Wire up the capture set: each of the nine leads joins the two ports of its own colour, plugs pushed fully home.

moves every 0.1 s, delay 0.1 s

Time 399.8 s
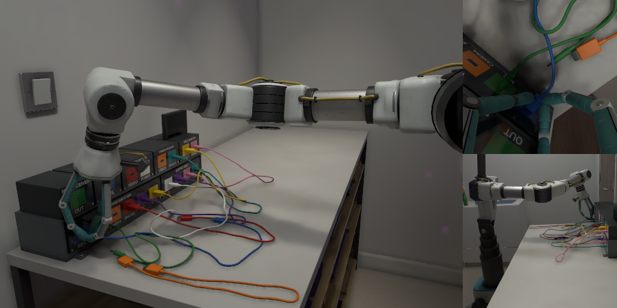C515 R426586423472595514477507403010t500484699i510505697m501507697e521527460

R497498500t500517494i480489492m513487492
R501498498t500506498i493496498m504495498
R503498497t500499500i500500501m499500500
R504496497t500499500i501501500m499501500
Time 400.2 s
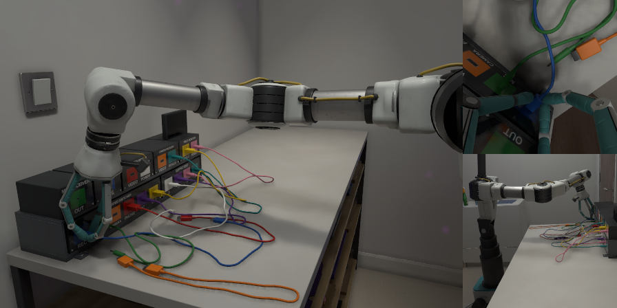C515 R426586423471595514477507403012t500482699i510505698m500508697e522527461

R505492496t500499500i502501500m499501500
R508488497t500499500i503501500m498501500
R515486500
R523487505500499499500t500501500i502502501m488499502
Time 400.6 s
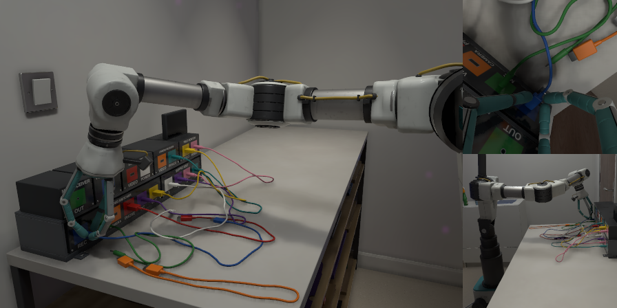C515 R428583422470594514478507403016t500481699i513506698m497509697e523526462

R532491511499493498500i499501501m492496501
R540494514499487496500t500510497i488494496m505491496
R543497516499481495500t500503501i500500501m497500501
R541497516499479494500t500507498i492495497m507496497
